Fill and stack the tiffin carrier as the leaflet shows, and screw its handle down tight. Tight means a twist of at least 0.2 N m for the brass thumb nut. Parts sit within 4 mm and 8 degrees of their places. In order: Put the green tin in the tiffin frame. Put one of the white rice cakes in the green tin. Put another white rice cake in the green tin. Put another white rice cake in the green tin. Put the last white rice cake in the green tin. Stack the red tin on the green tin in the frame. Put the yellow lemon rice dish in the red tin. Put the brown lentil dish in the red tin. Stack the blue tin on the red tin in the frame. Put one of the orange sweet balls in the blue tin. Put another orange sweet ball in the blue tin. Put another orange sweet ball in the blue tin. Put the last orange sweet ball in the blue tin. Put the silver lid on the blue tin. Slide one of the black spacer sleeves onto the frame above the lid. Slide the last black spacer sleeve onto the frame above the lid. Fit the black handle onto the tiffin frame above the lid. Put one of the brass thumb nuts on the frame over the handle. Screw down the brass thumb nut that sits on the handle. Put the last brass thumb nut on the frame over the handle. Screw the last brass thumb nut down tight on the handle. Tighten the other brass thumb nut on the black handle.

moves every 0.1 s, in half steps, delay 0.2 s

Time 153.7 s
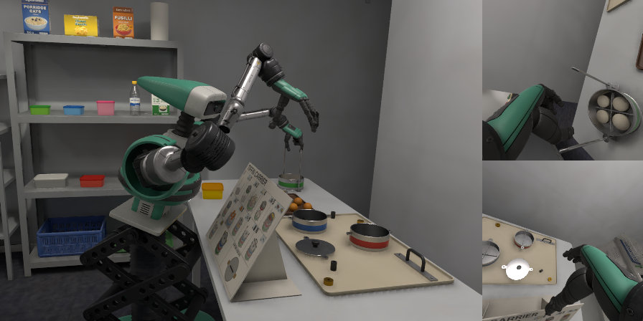C512 R540536539500600500598500479096t515488623i521606624m504606625r487607622l472604602e483543489 L574590750514594531407501538029t515484624i515423625m507457574r490460566l479461559e469558719

L500462500e522518498
L500480500
hold
hold
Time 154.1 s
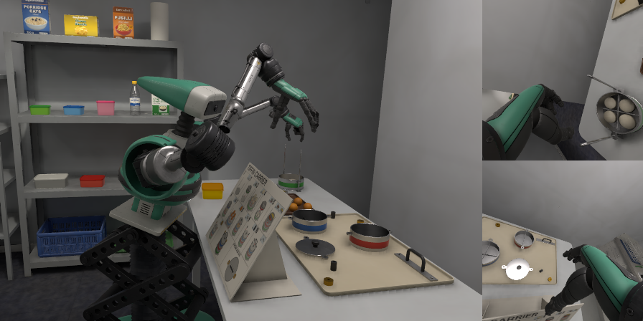C512 R540536539500600500598500479096t515488623i521606624m504606625r487607622l472604602e483543489 L574578750514594530407501538029t515484624i515423625m507457574r490460566l479461559e474561719

hold
B500499500
B504492501
B510479501
B516465501
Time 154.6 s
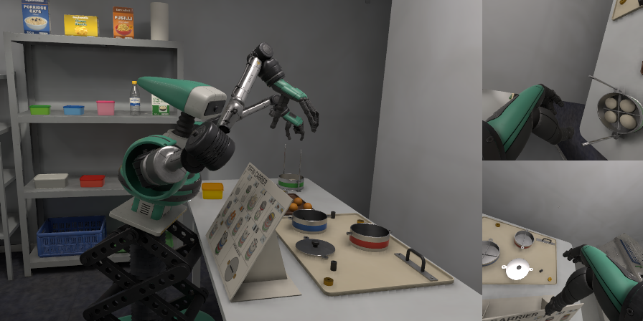C512 R540536539500600500598500479096t515488623i521606624m504606625r487607622l472604602e483543489 L574577750514594530407501538029t515484624i515423625m507457574r490460566l479461559e474561718

B519456501
B521453502
B519457502
B514468501
